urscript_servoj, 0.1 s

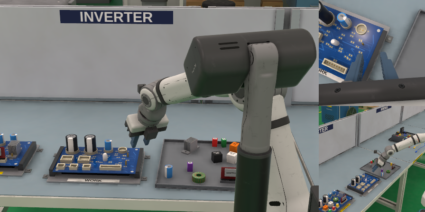R joints -35 19 97 -10 32 18, 591 341 893, 48 22 -85, 40 -92 -1, 30. Torso joints 277. Camera -789 309 1578, 92 -2 -38, -2 -100 0
servoj([-0.6046, 0.3317, 1.6995, -0.1788, 0.5656, 0.3170])
rq_move(185)
set_torso([0.277])

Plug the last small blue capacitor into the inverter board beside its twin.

servoj([-0.6436, 0.3162, 1.7287, -0.3724, 0.6069, 0.6691])
